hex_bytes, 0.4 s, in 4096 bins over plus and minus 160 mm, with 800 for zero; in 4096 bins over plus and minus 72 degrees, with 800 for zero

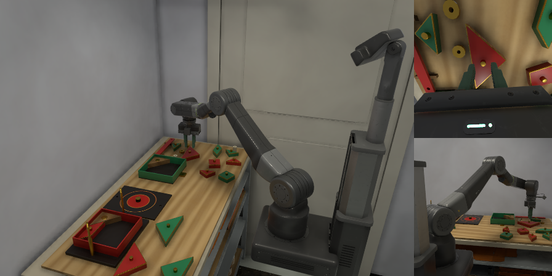R -88 816 1624, 0 100 0, 97 0 -26, 30. Base. Camera 896, 0 43 90, 100 0 0

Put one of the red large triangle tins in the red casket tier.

7DB7FD95A7FF7FF80FB94800800800
